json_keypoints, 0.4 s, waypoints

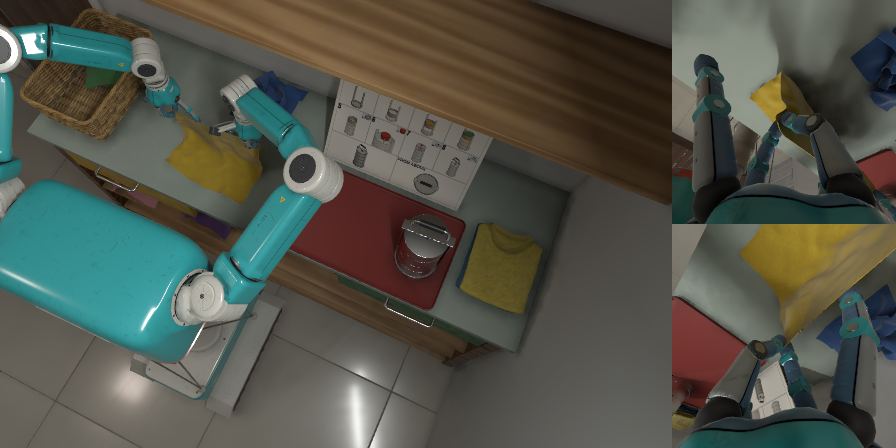R 468 -122 168, 0 0 -100, 100 0 0, 0, tips 0 -6 125, 76 0 122, 0 1 126, -83 0 119. L 465 127 165, -1 0 -100, 100 0 -1, 0, tips 0 5 123, 84 0 118, 0 -7 123, -75 0 122. Base. Camera -44 -583 1330, 31 14 -94, 40 -92 0
{"right": {"points": [467.7, -121.4, 287.6, 458.2, -121.5, 167.6, 478.2, -121.6, 167.7], "thumb": [0.0, -5.7, 125.0], "index": [75.7, 0.0, 122.0], "middle": [0.0, 1.3, 125.9], "ring": [-83.0, 0.0, 118.8]}, "left": {"points": [466.1, 126.7, 285.2, 474.7, 126.9, 165.0, 454.7, 126.8, 165.3], "thumb": [0.0, 5.3, 122.6], "index": [84.1, 0.0, 118.1], "middle": [0.0, -7.0, 123.2], "ring": [-74.7, 0.0, 121.8]}, "base": [0.0, 0.0, 0.000]}

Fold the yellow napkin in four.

{"right": {"points": [499.0, -122.1, 260.4, 490.0, -121.2, 140.3, 510.0, -121.4, 140.5], "thumb": [0.0, 25.7, 99.2], "index": [75.6, 0.0, 122.1], "middle": [0.0, -41.3, 86.1], "ring": [-85.4, 0.0, 116.9]}, "left": {"points": [498.0, 127.1, 257.9, 507.1, 127.0, 137.9, 487.1, 126.8, 138.0], "thumb": [0.0, -20.7, 101.8], "index": [85.5, 0.0, 117.4], "middle": [0.0, 29.2, 90.0], "ring": [-75.6, 0.0, 122.2]}, "base": [0.0, 0.0, 0.001]}
